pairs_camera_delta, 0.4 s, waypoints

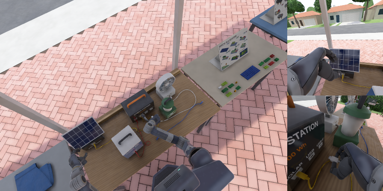R 88 211 1464, -15 15 98, 79 -57 21, 6, tips 18 31 107, 18 60 108, 6 45 62, -10 43 56, -22 42 51. L -416 387 1065, 17 -13 98, 89 45 -10, 38, tips 15 -20 124, 24 -74 126, 6 -73 125, -10 -40 66, -21 -39 59. Base. Camera 1426, -13 -48 -87

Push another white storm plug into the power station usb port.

R: position x=-5 y=-1 z=+6 rotation rx=+0.7 ry=+1.0 rz=+2.2 grip=-6 thumb thumb_x=+1 thumb_y=+7 thumb_z=-3 index index_x=+2 index_y=-8 index_z=-5 middle middle_x=+0 middle_y=+0 middle_z=+1 ring ring_x=+0 ring_y=-1 ring_z=+1 little little_x=+0 little_y=+0 little_z=+0 | L: position x=+0 y=+0 z=+0 rotation rx=-0.1 ry=-0.2 rz=+0.1 grip=+1 thumb thumb_x=+0 thumb_y=+1 thumb_z=+0 middle middle_x=+0 middle_y=+0 middle_z=+0 ring ring_x=+0 ring_y=+0 ring_z=+0 little little_x=+0 little_y=+0 little_z=+0 | base forward=+0 left=+0 turn_left=+0.0
